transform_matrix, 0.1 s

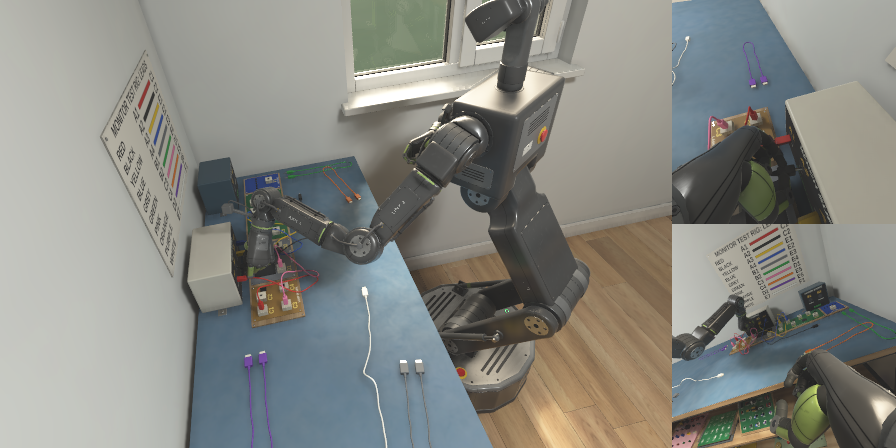R 276 0 134, -49 72 -50, 82 57 0, 9, tips 18 30 106, 18 64 108, 7 43 74, -10 40 66, -21 39 59. L 424 643 64, 51 22 -83, 78 -52 34, 1, tips 15 -34 107, 18 -56 110, 6 -45 63, -10 -43 55, -22 -42 50. Base. Camera -378 1005 898, 56 -52 -65, -72 -68 -9
right matrix: -0.282 0.823 -0.492 0.276 0.407 0.567 0.716 0.000 0.869 0.002 -0.495 0.134; gripper: 0.009; thumb: 0.018 0.030 0.106; index: 0.018 0.064 0.108; middle: 0.007 0.043 0.074; ring: -0.010 0.040 0.066; little: -0.021 0.039 0.059
left matrix: 0.360 0.784 0.506 0.424 0.826 -0.520 0.219 0.643 0.435 0.339 -0.834 0.064; gripper: 0.001; thumb: 0.015 -0.034 0.107; index: 0.018 -0.056 0.110; middle: 0.006 -0.045 0.063; ring: -0.010 -0.043 0.055; little: -0.022 -0.042 0.050
base: 0.000 0.000 0.000

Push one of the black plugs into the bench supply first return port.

right matrix: -0.281 0.824 -0.493 0.276 0.408 0.567 0.715 0.000 0.869 0.000 -0.496 0.134; thumb: 0.017 0.029 0.106; index: 0.017 0.064 0.108
left matrix: 0.361 0.781 0.510 0.426 0.824 -0.523 0.218 0.644 0.437 0.342 -0.832 0.064; gripper: 0.000; thumb: 0.019 -0.051 0.098; index: 0.021 -0.040 0.099; little: -0.022 -0.042 0.051
